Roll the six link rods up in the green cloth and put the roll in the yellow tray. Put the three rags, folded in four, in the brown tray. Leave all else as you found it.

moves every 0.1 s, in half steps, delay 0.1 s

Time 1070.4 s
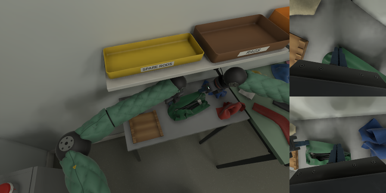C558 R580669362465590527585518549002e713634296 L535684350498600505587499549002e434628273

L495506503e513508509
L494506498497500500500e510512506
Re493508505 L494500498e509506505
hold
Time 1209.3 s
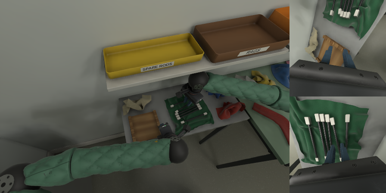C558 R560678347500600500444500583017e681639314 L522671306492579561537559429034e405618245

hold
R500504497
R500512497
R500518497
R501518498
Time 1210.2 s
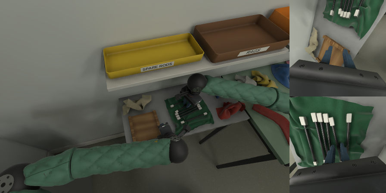C558 R560684346500600500444500583017e681642314 L522671306492579561537559429034e405617245

hold
R501500498
R501498498502500501491
R501498498502500501491
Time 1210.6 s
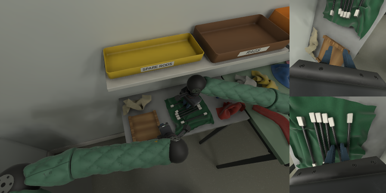C558 R560686346500600500444500583017e681643314 L522671306492579561537559429034e405617245

R501496498500500500491
hold
R500496500500500500503
R500498500500500500497
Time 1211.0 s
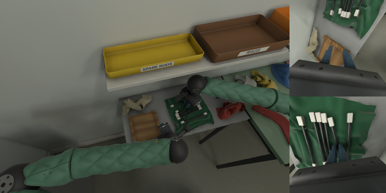C558 R560686346500600500444500583011e681643314 L522671306492579561537559429034e405617245

R500498497500500500496
hold
hold
R501496498500500500497
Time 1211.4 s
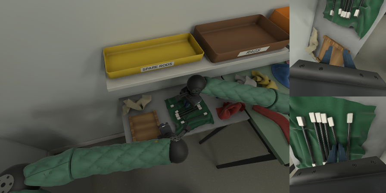C558 R560686346500600500444500583007e681643314 L522671306492579561537559429034e405617245

R501496498500500500504
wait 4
R500490500
R500484500
R500478500
R500476500500502500500
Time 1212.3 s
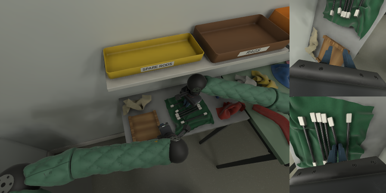C558 R560683347500600500444500583007e681642314 L522671306492579561537559429034e405617245

R500478500
R501482498500502500500
R501490496500504500500
R504494490500508500500
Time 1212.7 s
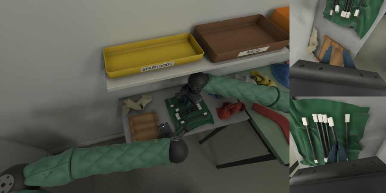C558 R560680347500600499446500584007e681641314 L522671306492579561537559429034e405617245

R504498483500512500500
R504498477500514500500
R504498474500514500500
R504498474500512500500
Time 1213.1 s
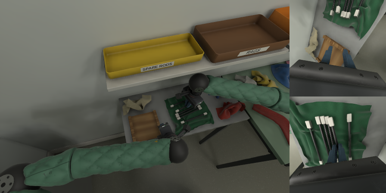C558 R561680343500600500454500589007e682641313 L522671306492579561537559429034e405617245

R504498480500510500500
R503498487500508500500
hold
R501500496
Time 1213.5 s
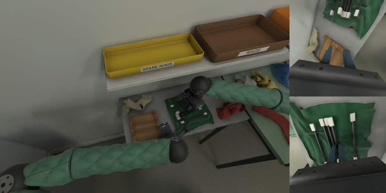C558 R561680340500600500459500591007e683642313 L522671306492579561537559429034e405618245

R500502497
R500504497
R501504498
R501504498
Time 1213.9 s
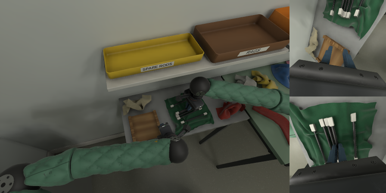C558 R561681340500600500459500591007e683642313 L522671306492579561537559429034e405618245

hold
hold
R501498498
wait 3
R500496497500500500510
hold
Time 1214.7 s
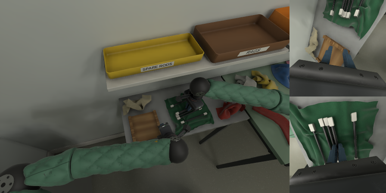C558 R561682340500600500459500591007e683643313 L522671306492579561537559429034e405618245

R501498498500500500506
R501498498
R501500498
R498502499
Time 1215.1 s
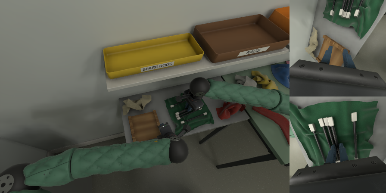C558 R561682340500600499459500591013e683643313 L522671306492579561537559429034e405618245

R500508500
R501516498
R501526498
R500534497e496518499
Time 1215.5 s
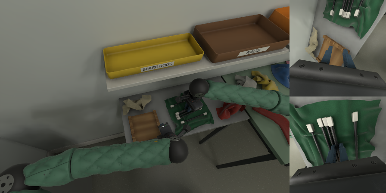C558 R561684340500600500459500591013e683644313 L522671306492579561537559429034e405617245

R500554497e497524497
R500578497
R500602497
R499502504
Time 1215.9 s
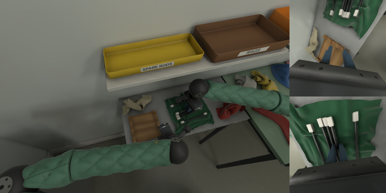C558 R561685340500600500459501591013e683643313 L522671306492579561537560429034e405618245

hold
hold
hold
hold
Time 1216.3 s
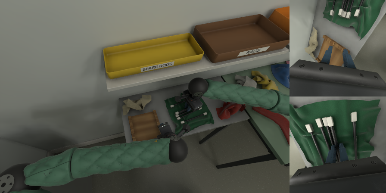C558 R561684341500600499459501591013e683643313 L522671307492579561537559429034e405618245

R501502498
R501500498
R501498498
hold
R500494497
R500486497
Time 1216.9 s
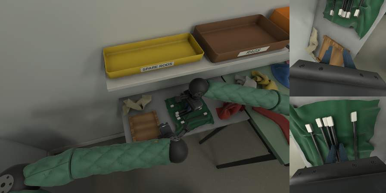C558 R561684341500600499459501591013e683643313 L522671306492579561537559429034e405617245

R500480497
R501474498
R501474498
R501474498
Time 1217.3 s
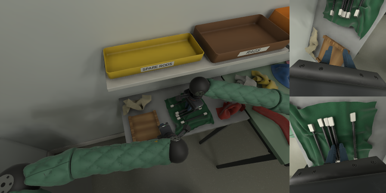C558 R561681340500600499459500591013e683642313 L522671306492579561537559429034e405617245

R501480498
R500484500
R497490503
R495494509500500500503
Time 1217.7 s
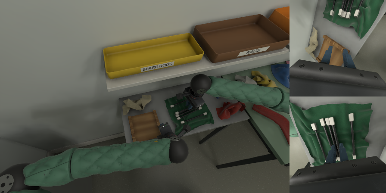C558 R561677341500600500459500591013e683640313 L522671306492579561537559429034e405617245

R491500519500502500500
R488502529500502500504
R486502535503502500500
R486502538503502500500e472496510
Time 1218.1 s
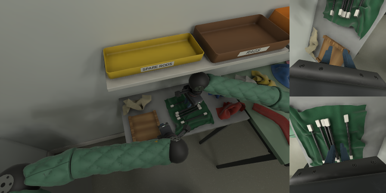C558 R559677344500600499459501591017e680640314 L522671306492579561537559429034e405617245

R487502534502502501500
R489500528502502501500
R493500518
R496498507
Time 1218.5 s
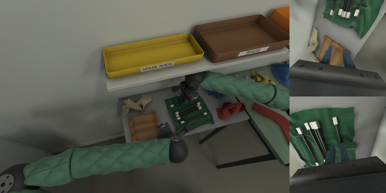C558 R556678352500600500461500592017e677639316 L522671306492579561537559429034e405617245

hold
hold
hold
R501502498
R501510498
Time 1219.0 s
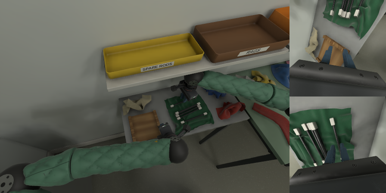C558 R556679353500600501461499592017e676639316 L522671306492579561537559429034e405617245

R501516498
R501518498
R501518498
R501518498
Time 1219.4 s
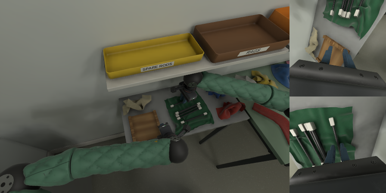C558 R556682353500600501461499592017e676641316 L522671306492579561537559429034e405617245

R501514498
R501508498
hold
hold
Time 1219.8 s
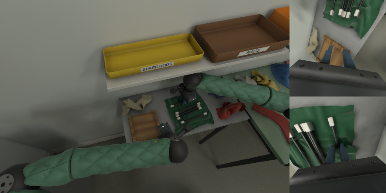C558 R556685353500600501461499592017e676643316 L522671306492579561537559429034e405617245

R500498497500500500493
hold
hold
hold
R501496498500500500495
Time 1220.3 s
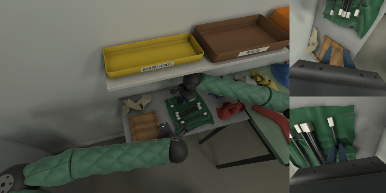C558 R556686353500600501461499592009e676643316 L522671306492579561537559429034e405617245

R501496498500500500495
hold
hold
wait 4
R501490498
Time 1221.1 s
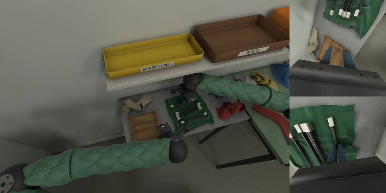C558 R556685353500600500461499592007e676643316 L522671306492579561537559429034e405617245

R501482498
R501474496
R501472496
R501470496
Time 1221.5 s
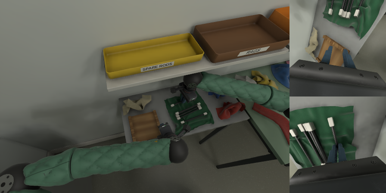C558 R556681353500600500461499592007e676641316 L522671306492579561537559429034e405617245

R501472496
R501478496
R502484494
R505490488
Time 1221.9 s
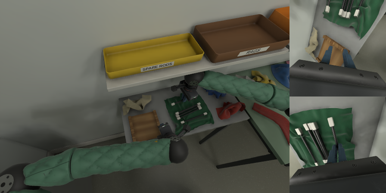C558 R556677352500600501461499592007e676640316 L522671306492579561537559429034e405617245

R507496482
R511498472
R513498466e512502495
R516498461500498500500
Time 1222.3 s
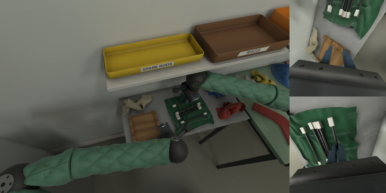C558 R558677348500600501461499592007e678640315 L522671306492579561537559429034e405617245

R518498458
R518500458
R516498463500498500500
R511498472
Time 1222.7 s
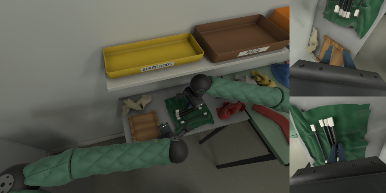C558 R561677340500600501460499592007e683640313 L522671306492579561537559429034e405617245

R509500481
R505502488
R502504494
R500506497
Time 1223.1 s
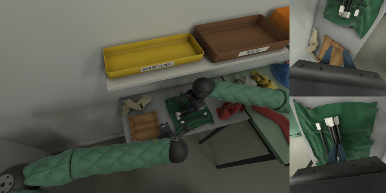C558 R562678337500600501459499591007e685640312 L522671306492579561537559429034e405617245

R500508500
R500508500
R501506498
hold
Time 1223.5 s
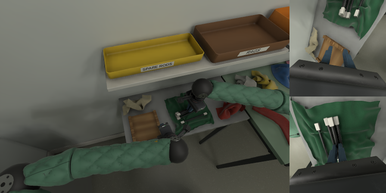C558 R562680337500600501459499591007e685642312 L522671306492579561537559429034e405617245

hold
hold
R500498497500500500503
hold
R501498498500500500505
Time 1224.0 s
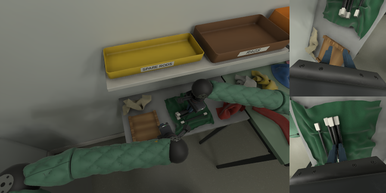C558 R562681337500600501459499591009e685642312 L522671306492579561537559429034e405617245

hold
R501494498
R500492497
R498486499
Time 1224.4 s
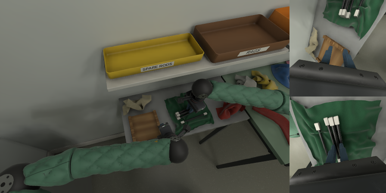C558 R562680337500600501459499591013e685641312 L522671306492579561537559429034e405617245

R500480500
R501478498
R501478498
R501480496500500500503
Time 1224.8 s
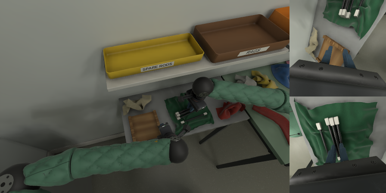C558 R562676337500600501459499591013e685640312 L522671306492579561537559429034e405617245

R504480493
R509482487500500500505
R514484483
R516486482e508494497
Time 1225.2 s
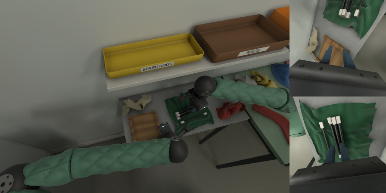C558 R564673335500600501459499591018e686639312 L522671306492579561537559429034e405617245

R513488482e511494496
R509490487
hold
R501496498500500500503
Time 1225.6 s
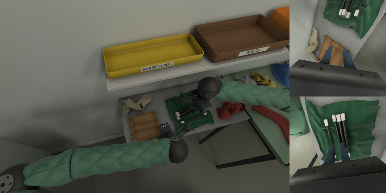C558 R566672332500600501459499591018e688637311 L522671306492579561537559429034e405617245

hold
hold
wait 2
R508504494500502500500
R516510490500504500500
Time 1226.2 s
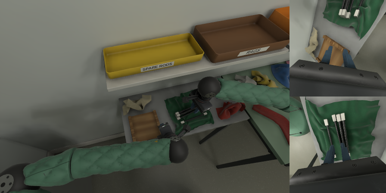C558 R566672332500600501459499591021e688637311 L522671306492579561537559429034e405617245

R526516488500506500500
R529516488500506500500
R529518488500508500500
R526520488500508500497
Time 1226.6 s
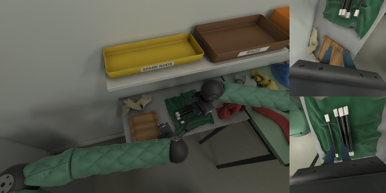C558 R570675330500600500463500593021e693639309 L522671306492579561537559429034e405617245

R519520490500506500500
R515520492500504500500
R507518495
R503518497
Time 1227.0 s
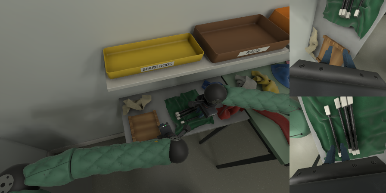C558 R575680329500600500467500594018e698642306 L522671306492579561537559429034e405617245

R501518498
R501518498
R498514499
R498508499
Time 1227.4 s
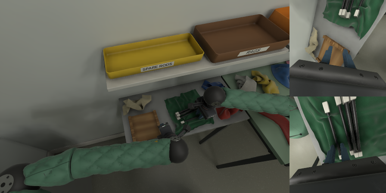C558 R575684329500600500467500594018e698643305 L522671306492579561537559429034e405617245

R500502497
hold
hold
R500498500500500500493
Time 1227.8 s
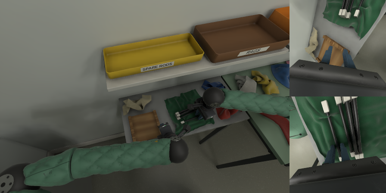C558 R575685329500600500467500594018e698644305 L522671306492579561537559429034e405617245

hold
hold
R500496497
R500496497500500500496
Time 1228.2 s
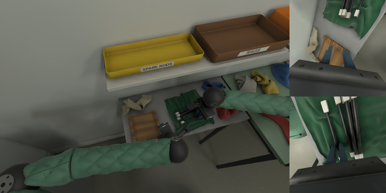C558 R575686329500600500467500594011e698644305 L522671306492579561537559429034e405617245

hold
R500498497500500500497
hold
hold
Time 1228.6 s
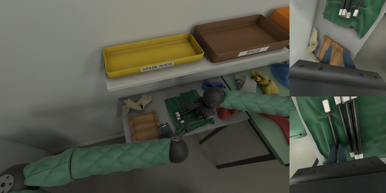C558 R575686329500600500467500594007e698644305 L522671306492579561537559429034e405617245

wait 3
R499494502
R496490505501500498500
R495488506503498497500
R493486505501498496500
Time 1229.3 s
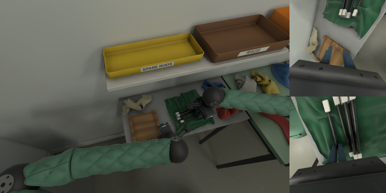C558 R574684330501600501467499594007e697643306 L522671306492579561537559429034e405617245

R495486506501498496500
R495486506
R495488506501498498500
R495488506501498498500
